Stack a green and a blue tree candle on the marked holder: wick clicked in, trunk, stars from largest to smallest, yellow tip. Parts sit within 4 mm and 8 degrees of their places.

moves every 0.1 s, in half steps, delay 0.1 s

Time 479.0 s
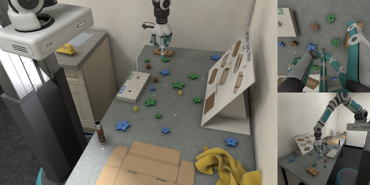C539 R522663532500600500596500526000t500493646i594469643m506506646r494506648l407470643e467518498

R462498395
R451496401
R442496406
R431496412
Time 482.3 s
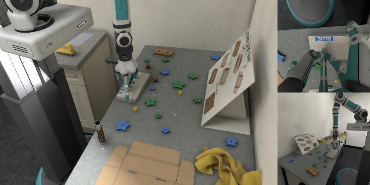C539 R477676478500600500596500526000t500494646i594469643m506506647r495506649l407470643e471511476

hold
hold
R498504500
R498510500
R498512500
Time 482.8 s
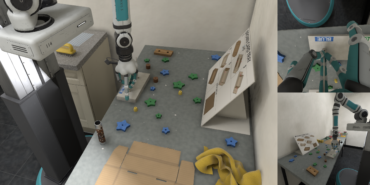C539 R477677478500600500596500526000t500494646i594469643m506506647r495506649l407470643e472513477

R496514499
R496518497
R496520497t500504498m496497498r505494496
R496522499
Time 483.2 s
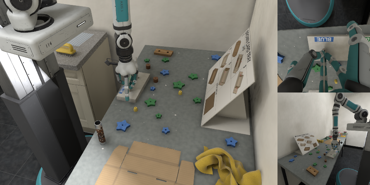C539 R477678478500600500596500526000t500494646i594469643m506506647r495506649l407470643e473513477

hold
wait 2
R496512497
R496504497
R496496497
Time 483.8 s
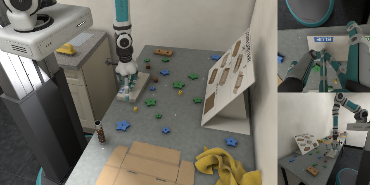C539 R477677478500600500596500526000t500493646i594469643m505506647r495505648l407470643e472513477

R494490497
R496490497
R496492499
Rm496495496
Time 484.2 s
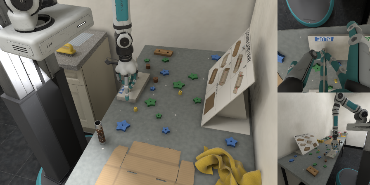C539 R477677478500600500596500526000t500493646i594469643m506507647r495506649l407470643e472512476

hold
Rt500503498m496496497
Rt500492503i498501501m503506502r498504501l501500500
Rt500464509i496502502m518527508r484524507l503501502
Rt500441508i494502504m535550506r463552504l505502503
Rt500432499i493502503m542558498r460555499l506502503
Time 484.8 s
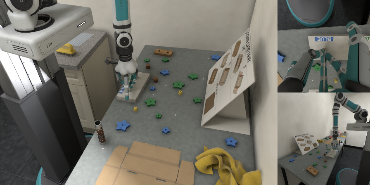C539 R477676478500600500596500526015t500483650i592470643m510513650r492511650l408470644e472512476

Rt500454494r466546492l505502502
Rt500473493i497501501m518524492
Rt500486495m508510495r491513494
hold
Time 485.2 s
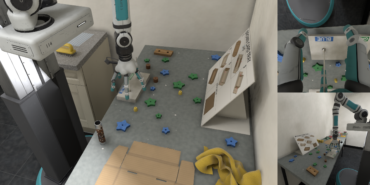C539 R477676478500600500596500526152t500416650i585472646m549568649r451567649l414472647e471511476

R498496500t500500498i498501500m500501499r500501499l502501500
R498484500t500506500i495502500m497497500r502497500l505502500
R498468500t500510500i492503500m495494500r505494500l508502500
R496444499t500510500i490503500m494492500r506492500l509503500
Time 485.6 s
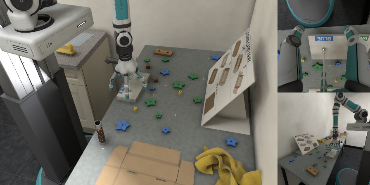C539 R477674478500600500596500526156t500414647i582474647m550570647r449570647l418474647e469508476

R496424497t500509500i490503500m494491500r506491500l510503500
R496410497t500507500i490503500m494491500r506491500l510503500
R498406500t500506500i490503500m494491500r506491500l510503500
R503416509t500505500i489503500m494492500r506491500l510503500
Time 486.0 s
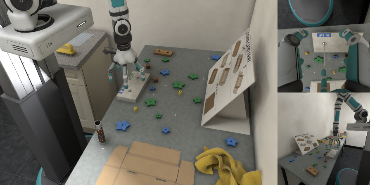C539 R477657478500600500596500526131t500425647i570477647m543559647r457559647l430477647e456492473

R507432519t500506500i489503500m494492500r507491500l510504500
R519446548t500507500i489504500m494491500r507491500l510504500
R531454576t500508500i489504500m494491500r507491500l511504500
R536470591t500508500i489504500m494491500r507491500l511503500
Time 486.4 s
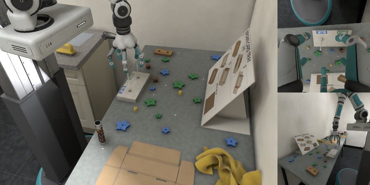C539 R480644485500600500596500526109t500433647i557481647m536549647r465549647l442482647e445485476

R538490593t500508500i489504500m493491500r507491500l511503500
R538518593t500509500i489504500m493491500r507491500l511503500
R538540591t500508500i489504500m493491500r507490500l511504500
R535556585t500509500i489504500m493490500r507490500l512504500
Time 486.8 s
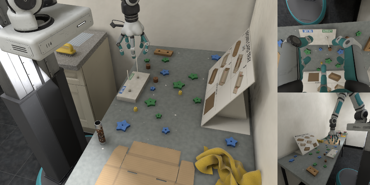C539 R488643503500600499596500526088t500442647i546485647m529540647r472539647l453485647e447488483

R532564580t500510499i488503499m493490499r507490499l512504499
R531572576t500511499i488503499m493490499r507490499l512504499
R529576573t500511500i495501500m493491500r503495500l507502500
R526572565t500511500i496502500m497496500r503496500l505501500
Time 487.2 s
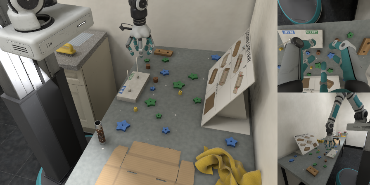C539 R495656521499600499596501526062t500454647i533489646m521529647r480528647l467489647e456502496

R524566556t500511500i496501500m497496500r502497500l504501500
R517552543t500511500
R511538530t500502499i495502498m496495498r503496498l505502498
R507522517t500501500i500501500m499499500r500499500l501500500
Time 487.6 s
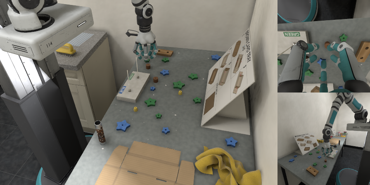C539 R501672534499600499596501526043t500469647i527491646m517523647r483523646l473491646e462519507

R503510509t500502500i500500501r500500501
R500502502t500503500i499500500m499498500r501499500l501501500
Rt500501500i500500501m501501500r500500501l499500500
Rt500502500
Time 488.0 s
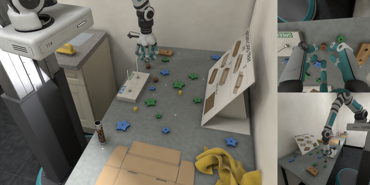C539 R502674536500600500596500526040t500470646i526492647m515521646r484522647l474492646e463521507

Ri501500500r500501500
R498500500
R498512498
R498528498
R498540498
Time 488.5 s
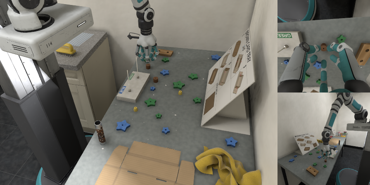C539 R502677536500600500596500526040t500472646i527492646m516523646r484523646l473491646e464524508

R496546497
R496538497
R498524500t500501500i499500500m499499500r500499500
R498510500t500505500i496501500m497497500r502496500l504501500
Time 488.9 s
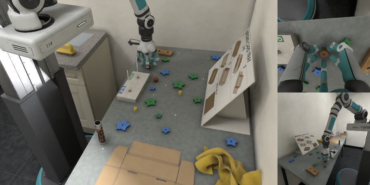C539 R502685536500600500596500526040t500472646i527492646m516523646r484523646l473491646e466529509

R498502500m497496500l507502500
R498500498t500505500i496501500r503496500l509503500
Rt500505500i496501500m497496500r503496500l504501500
Rt500504500i496501500m497496500r503496500l504501500
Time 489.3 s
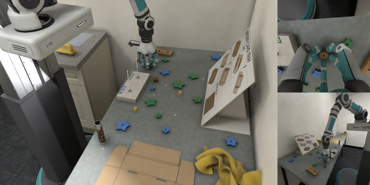C539 R502686536500600500596500526029t500479647i522493646m513519646r486518647l480493646e466531510

R498498500i496502500l502501500
Rt500502499i496501499m498497499r502497499l504502499
Rt500505497i493502496m496494496r505494496l508503496
R498492500
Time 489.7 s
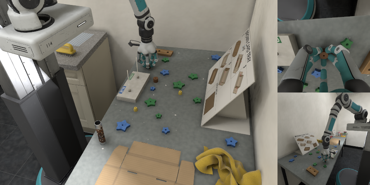C539 R502686536500600500596500526024t500481646i519494646m512516647r488516647l482494646e466531510

R498480498i495502497
R497460495r503495497l506502497
R493436491
R489420480
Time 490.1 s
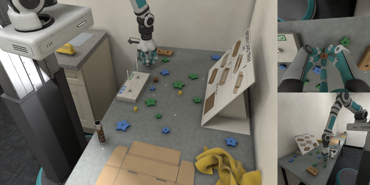C539 R501678535500600500596500526022t500482646i518494645m512516646r489515646l483494646e464524508

R483410465
R477408452
R473410443
R470416436
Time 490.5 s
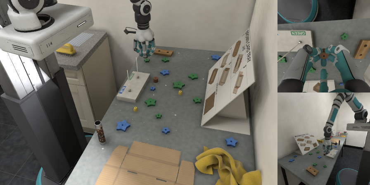C539 R497659526500600500596500526022t500482646i518494645m512516646r489515646l483494646e458506499

R466422432
R466428432
R470438436
R474450447
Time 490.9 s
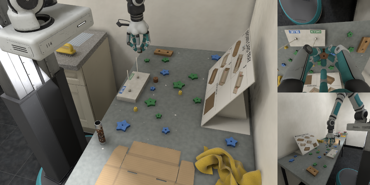C539 R491644512500600500596500526022t500482646i518494645m512516646r489515646l483494646e448491488

R480464460
R486478473
R492488485i496502498m495496497l506501497
R495492491
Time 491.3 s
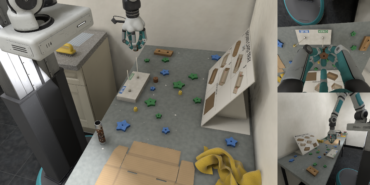C539 R488639506500600500596500526022t500482646i518494645m512516646r489515646l483494646e444487484

hold
hold
hold
R498518498
R499534496
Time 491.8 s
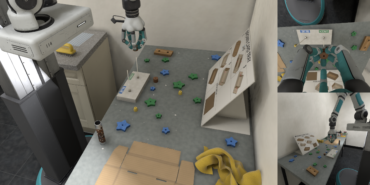C539 R488638505500600500596500526022t500482646i518494645m511516646r488515646l483494646e444486483

R498542498i496501498m497495497r504496497
R498538498
R498528500
R496520497
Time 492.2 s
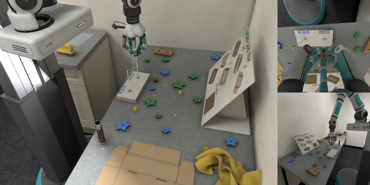C539 R488647505500600500596501526022t500481646i519494645m512516646r489515645l483494646e451492486

R496522499
R498528500
R498542500
R498556500
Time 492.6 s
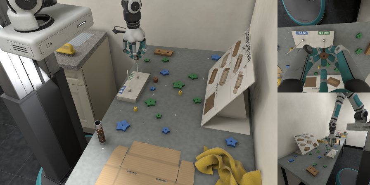C539 R488653505500600500596500526022t500481646i519494645m512516646r489515645l483494646e455497488

R498562500
R498562500
R498562498
R496562497
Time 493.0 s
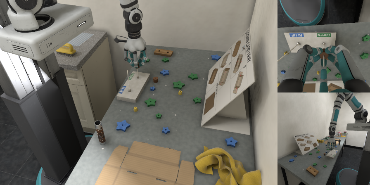C539 R488665505500600500596500526022t500481646i519494645m512516646r489515645l483494646e461505492

R498548498
R498532500t500503499i497501499m497497498r503497499l505501498
R498514500t500501499i499500499m499499499r501499499l502501499
R496504499t500499500i501500500m500501500r499500500l499500500
